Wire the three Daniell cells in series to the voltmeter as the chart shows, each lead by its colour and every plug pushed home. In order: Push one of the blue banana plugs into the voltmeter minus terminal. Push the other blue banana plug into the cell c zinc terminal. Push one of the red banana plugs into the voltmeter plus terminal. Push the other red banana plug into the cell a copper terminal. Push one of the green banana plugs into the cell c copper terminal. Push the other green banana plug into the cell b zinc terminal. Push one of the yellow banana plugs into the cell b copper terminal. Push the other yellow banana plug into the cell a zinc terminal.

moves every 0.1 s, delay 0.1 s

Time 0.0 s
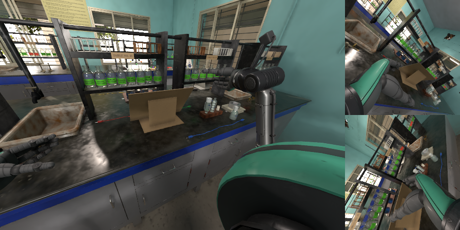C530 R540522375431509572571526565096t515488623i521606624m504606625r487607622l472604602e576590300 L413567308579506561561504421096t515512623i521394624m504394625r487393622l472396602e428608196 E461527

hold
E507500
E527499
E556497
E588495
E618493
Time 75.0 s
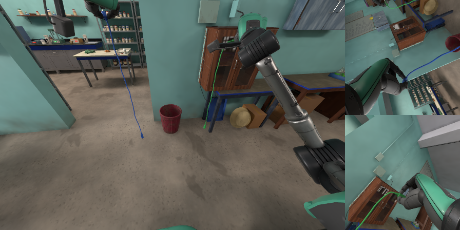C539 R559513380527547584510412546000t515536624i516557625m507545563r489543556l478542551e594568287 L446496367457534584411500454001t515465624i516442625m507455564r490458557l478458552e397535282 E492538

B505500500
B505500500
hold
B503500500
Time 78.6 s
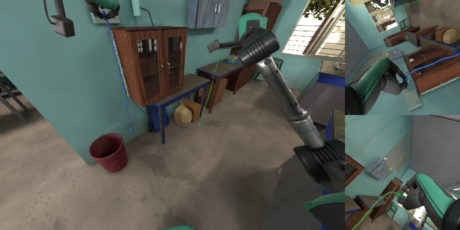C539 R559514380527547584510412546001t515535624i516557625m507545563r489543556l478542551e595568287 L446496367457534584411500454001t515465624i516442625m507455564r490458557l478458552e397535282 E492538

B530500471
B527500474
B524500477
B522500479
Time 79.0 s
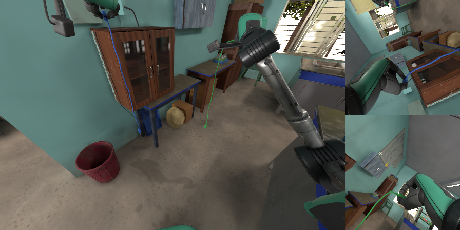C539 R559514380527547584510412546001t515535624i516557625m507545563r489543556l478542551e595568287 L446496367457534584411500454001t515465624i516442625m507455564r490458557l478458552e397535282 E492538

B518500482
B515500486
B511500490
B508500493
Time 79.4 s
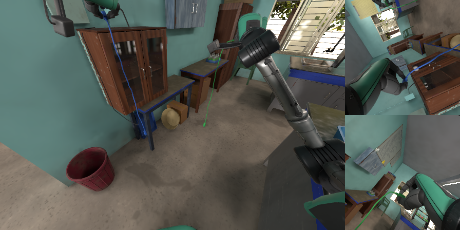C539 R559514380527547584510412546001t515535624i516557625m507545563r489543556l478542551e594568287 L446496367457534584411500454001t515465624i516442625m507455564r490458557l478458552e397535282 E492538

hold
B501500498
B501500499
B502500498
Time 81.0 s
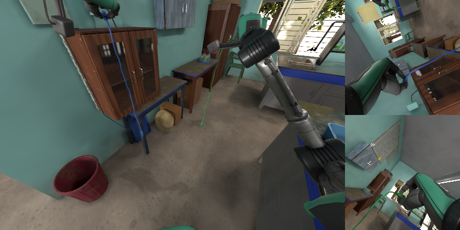C539 R559513380527547584510412546001t515535624i516557625m507545563r489543556l478542551e594568287 L446496367457534584411500454001t515465624i516442625m507455564r490458557l478458552e397535282 E492538

B512500489
B511500489
B512500489
B511500489
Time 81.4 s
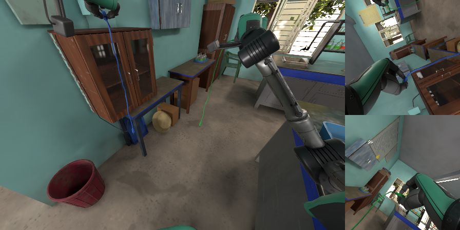C539 R559513380527547584510412546001t515535624i516557625m507545563r489543556l478542551e594568287 L446496367457534584411501454001t515465624i516442625m507455564r490458557l478458552e397535282 E492538

B511500489
B510500489
B510500490
B510500491
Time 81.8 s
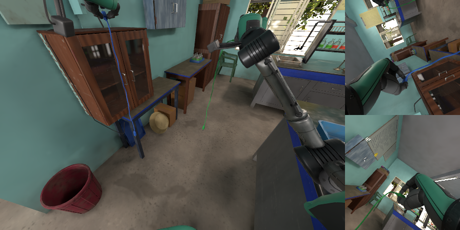C539 R559513380527547584510412546001t515535624i516557625m507545563r489543556l478542551e594568287 L446496367457534584411500454001t515465624i516442625m507455564r490458557l478458552e397535282 E492538

B509500492
B508501492
B507501493
B507500494
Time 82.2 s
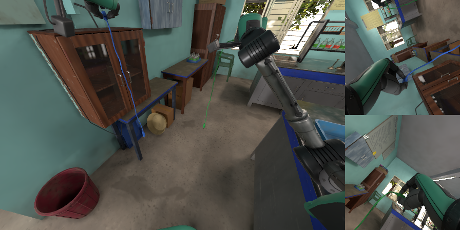C539 R559514380527547584510412546001t515535624i516557625m507545563r489543556l478542551e594568287 L446496367457534584411500454001t515465624i516442625m507455564r490458557l478458552e397535282 E492538

B506499495
B504500496
B503500497
B502500498
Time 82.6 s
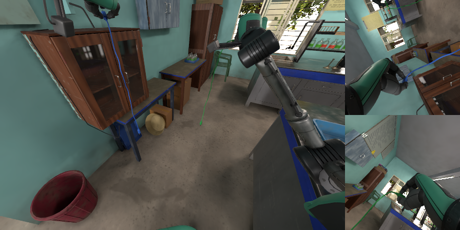C539 R559514380527547584510412546001t515535624i516557625m507545563r489543556l478542551e594568287 L446496367457534584411500454001t515465624i516442625m507455564r490458557l478458552e397535282 E492538

hold
hold
B501500499
hold
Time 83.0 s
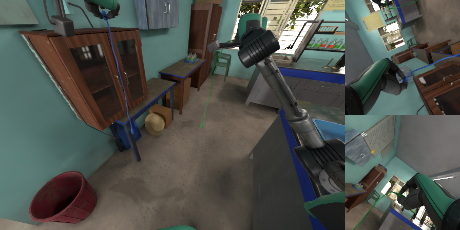C539 R559513380527547584510412546001t515535624i516557625m507545563r489543556l478542551e594568287 L446496367457534584411501454001t515465624i516442625m507455564r490458557l478458552e397535282 E492538

B501500499
B501500499
B502500498
B503500497
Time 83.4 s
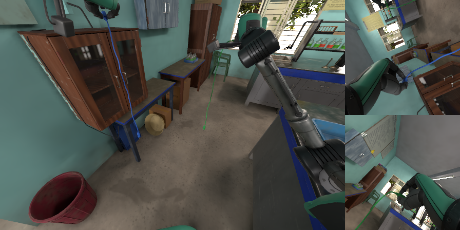C539 R559513380527547584510412546001t515535624i516557625m507545563r489543556l478542551e594568287 L446496367457534584411500454001t515465624i516442625m507455564r490458557l478458552e397535282 E492538

B503500497
Rt502514496i503484494 B503500497
B503500497
B504500496
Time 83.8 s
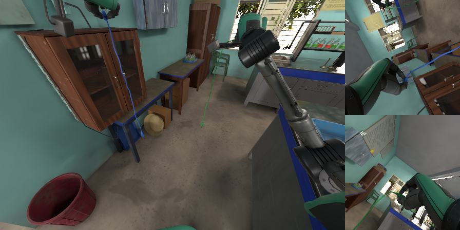C539 R559513380527547584510412546001t515535624i517557625m507545563r489543556l478542551e594568287 L446496367457534584411500454001t515465624i516442625m507455564r490458557l478458552e397535282 E492538

B504500496
Rt502516495 B504500496
B505500496
B505500495
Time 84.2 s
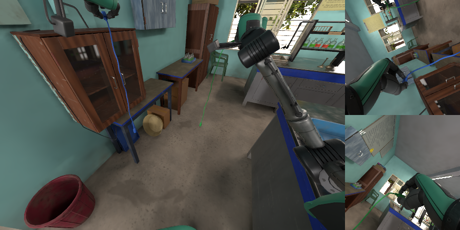C539 R559513380527547584510412546001t515535624i518556625m507545563r489543556l478542551e594568287 L446496367457534584411501454001t515465624i516442625m507455564r490458557l478458552e397535282 E492538

B505500495
B505500495
B506501495
Rt504516495i501485494 B505501495
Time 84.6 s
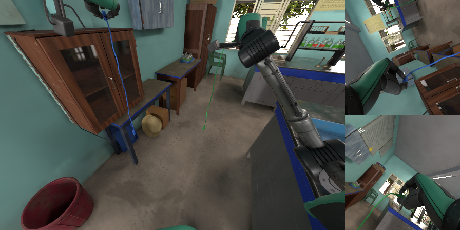C539 R559513380527547584510412546001t514535624i518556625m507545563r489543556l478542551e594568287 L446496367457534584411500454001t515465624i516442625m507455564r490458557l478458552e397535282 E492538

B505500495
B506499494
B506500494
B506500494
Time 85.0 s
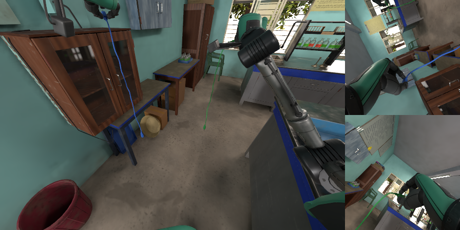C539 R559513380527547584510412546001t515535624i517556625m507545563r489543556l478542551e595568287 L446496367457534584411501454001t515465624i516442625m507455564r490458557l478458552e397535282 E492538

B506500495
B506500494
B506501494
B506500494
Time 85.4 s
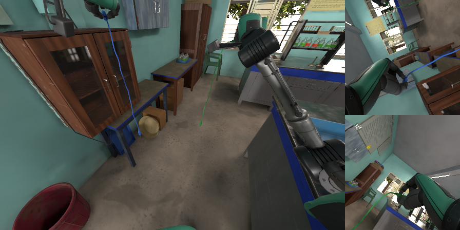C539 R559513380527547584510412546001t515535625i517556625m507545563r489543556l478542551e594568287 L446496367457534584411500454001t515465624i516442625m507455564r490458557l478458552e397535282 E492538

B506500495
B505500495
B505500495
B505500495
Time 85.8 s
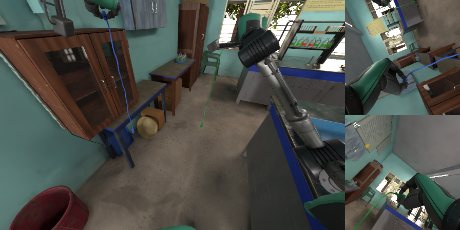C539 R559513380527547584510412546001t515535625i517556625m507545563r489543556l478542551e594568287 L446496367457534584411500454001t515465624i516442625m507455564r490458557l478458552e397535282 E492538

B505500495
B505500495
B505500496
B504500496
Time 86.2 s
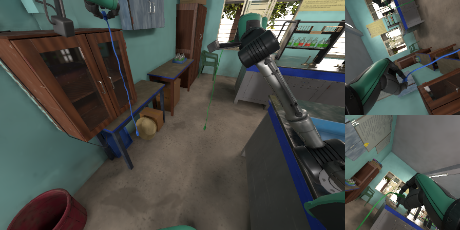C539 R559513380527547584510412546001t515535625i517556625m507545563r489543556l478542551e594568287 L446496367457534584411501454001t515465624i516442625m507455564r490458557l478458552e397535282 E492538

B504500496
B504500496
B504500497
B503500497
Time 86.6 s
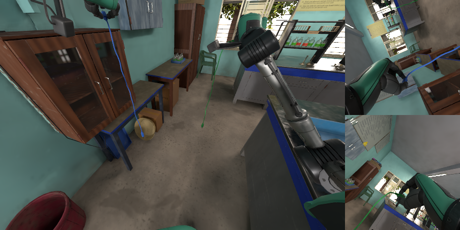C539 R559513380527547584510412546001t515535625i517556625m507545563r489543556l478542551e594568287 L446496367457534584411500454001t515465624i516442625m507455564r490458557l478458552e397535282 E492538

hold
B502500498
B502500498
hold
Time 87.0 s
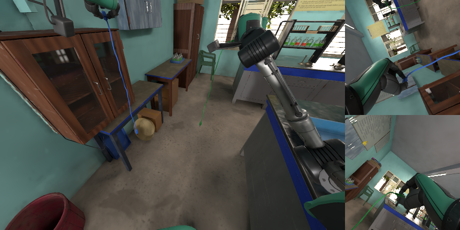C539 R559514380527547584510412546001t516535625i517556625m507545563r489543556l478542551e594568287 L446496367457534584411500454001t515465624i516442625m507455564r490458557l478458552e397535282 E492538

hold
B501500499
hold
B502500498
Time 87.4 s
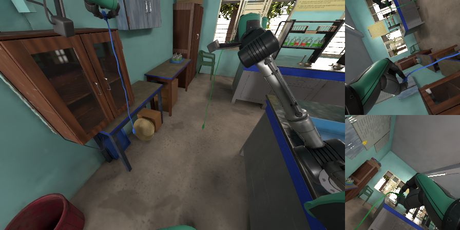C539 R559513380527547584510412546001t516535625i517556625m507545563r489543556l478542551e594568287 L446496367457534584411500454001t515465624i516442625m507455564r490458557l478458552e397535282 E492538

B505500495
B511500490
B516500485
B520500481
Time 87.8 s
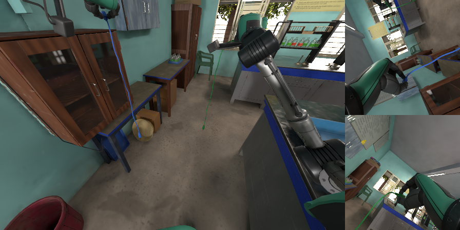C539 R559513380527547584510412546001t516535625i517556625m507545563r489543556l478542551e594568288 L446495367457534584411501454001t515465624i516442625m507455564r490458557l478458552e397535283 E492538

B524500476
B529500472
B532500469
B535500466
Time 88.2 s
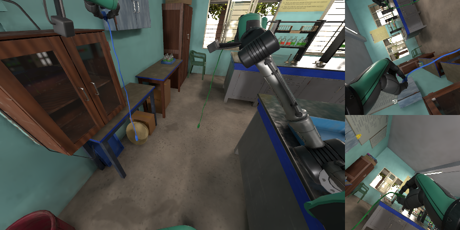C539 R559513380527547584510412546001t516535625i517556625m507545563r489543556l478542551e594568288 L446496367457534584411501454001t515465624i516442625m507455564r490458557l478458552e397535282 E492538

B538499463
B541499461
B542499459
B543499458
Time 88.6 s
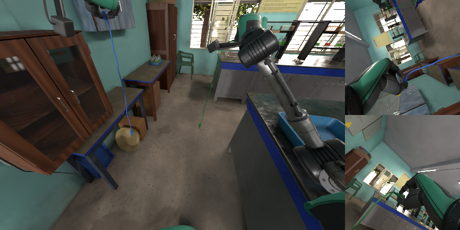C539 R559513380527547584510412546001t516535625i517556625m507545563r489543556l478542551e595568288 L446496367457534584411501454001t515465624i516442625m507455564r490458557l478458552e397535282 E492538

B544499458
B544499458
B543499458
B542499460
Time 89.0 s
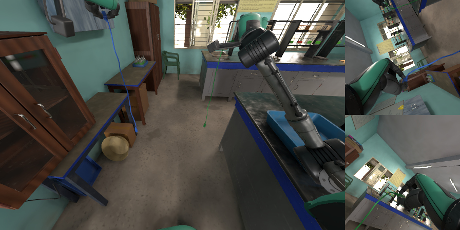C539 R559513380527547584510412546001t516535625i517556625m507545563r489543556l478542551e594568287 L446496367457534584411501454001t515465624i516442625m507455564r490458557l478458552e397535282 E492538

Rt504516494i502486494 B540500462
B537500464
B534499467
B531499470
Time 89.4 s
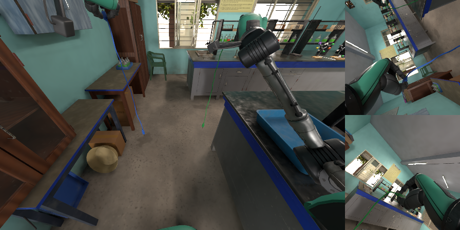C539 R559514380527547584510412546001t517535624i517557625m507545563r489543556l478542551e594568287 L446496367457534584411500454001t515465624i516442625m507455564r490458557l478458552e397535281 E492538

B528500474
B523500478
B518500482
B513500486
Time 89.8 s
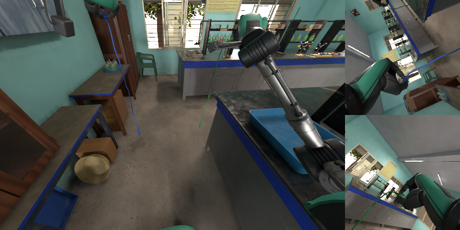C539 R559514380527547584510412546001t517535624i518557625m507545563r489543556l478542551e594568287 L446496367457534584411500454001t515465624i516442625m507455564r490458557l478458552e397535282 E492538

B509500491
hold
hold
hold
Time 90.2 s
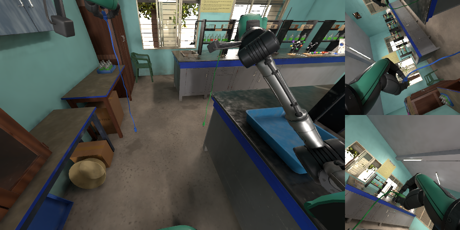C539 R559514380527547584510412546001t517535624i518557625m507545563r489543556l478542551e594568287 L446496367457534584411500454001t515465624i516442625m507455564r490458557l478458552e397535282 E492538

hold
Rt501515495i501485494
hold
hold
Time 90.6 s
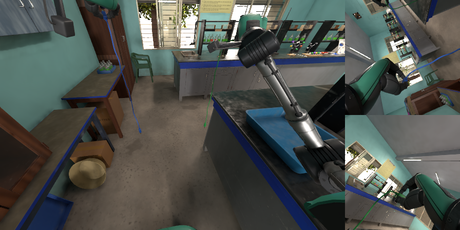C539 R559513380527547584510412546001t517535624i517557625m507545563r489543556l478542551e594568287 L446496367457534584411501454001t515465624i516442625m507455564r490458557l478458552e397535282 E492538

hold
hold
hold
hold
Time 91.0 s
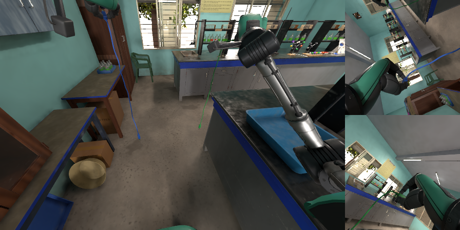C539 R559513380527547584510412546001t516535624i516557625m507545563r489543556l478542551e594568287 L446496367457534584411500454001t515465624i516442625m507455564r490458557l478458552e397535282 E492538

hold
hold
hold
hold
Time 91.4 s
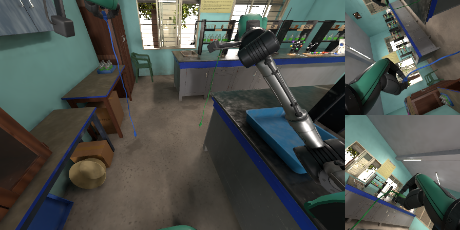C539 R559513380527547584510412546001t516535624i516557625m507545563r489543556l478542551e594568287 L446496367457534584411500454001t515465624i516442625m507455564r490458557l478458552e397535282 E492538

hold
hold
hold
hold
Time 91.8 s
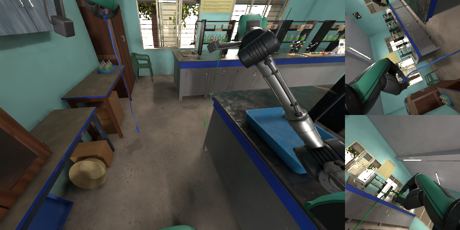C539 R559513380527547584510412546001t516535624i516557625m507545563r489543556l478542551e594568287 L446496367457534584411501454001t515465624i516442625m507455564r490458557l478458552e397535282 E492538

hold
Rt501516495
hold
hold
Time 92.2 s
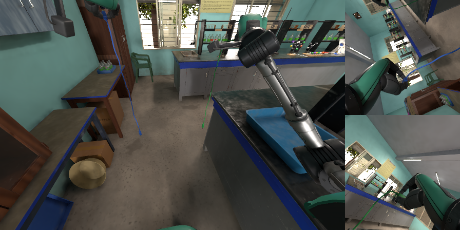C539 R559513380527547584510412546001t516535624i516557625m507545563r489543556l478542551e594568287 L446496367457534584411500454001t515465624i516442625m507455564r490458557l478458552e397535282 E492538

hold
hold
hold
hold
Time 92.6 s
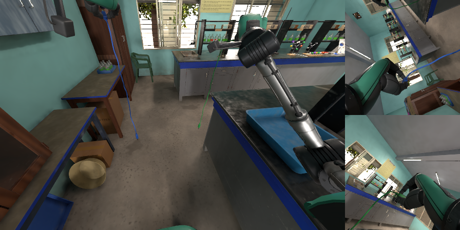C539 R559513380527547584510412546001t516535624i516557625m507545563r489543556l478542551e594568287 L446496367457534584411500454001t515465624i516442625m507455564r490458557l478458552e397535282 E492538

hold
hold
hold
hold
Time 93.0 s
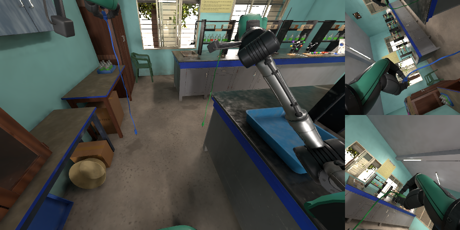C539 R559513380527547584510412546001t516535624i516557625m507545563r489543556l478542551e594568287 L446496367457534584411500454001t515465624i516442625m507455564r490458557l478458552e397535282 E492538

hold
Rt501516494
hold
hold
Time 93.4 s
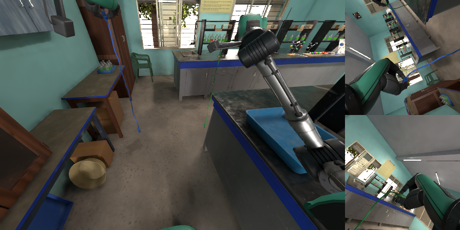C539 R559513380527547584510412546001t515535624i516557625m507545563r489543556l478542551e594568287 L446496367457534584411501454001t515465624i516442625m507455564r490458557l478458552e397535282 E492538

hold
hold
hold
hold
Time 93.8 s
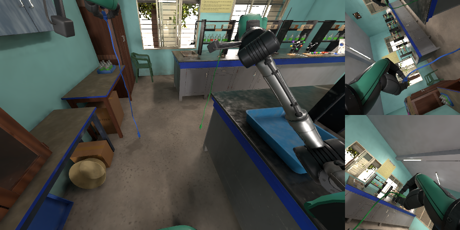C539 R559513380527547584510412546001t515535624i516557625m507545563r489543556l478542551e594568287 L446496367457534584411500454001t515465624i516442625m507455564r490458557l478458552e397535282 E492538

hold
hold
hold
hold
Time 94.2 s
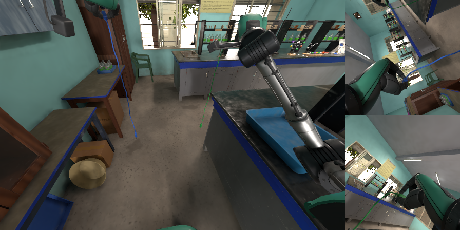C539 R559513380527547584510412546001t515535624i516557625m507545563r489543556l478542551e594568287 L446496367457534584411501454001t515465624i516442625m507455564r490458557l478458552e397535282 E492538

hold
hold
hold
hold
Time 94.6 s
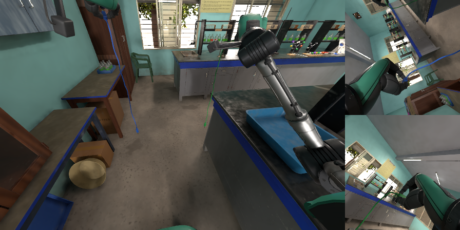C539 R559513380527547584510412546001t514535624i516557625m507545563r489543556l478542551e594568287 L446496367457534584411500454001t515465624i516442625m507455564r490458557l478458552e397535282 E492538

hold
hold
hold
hold
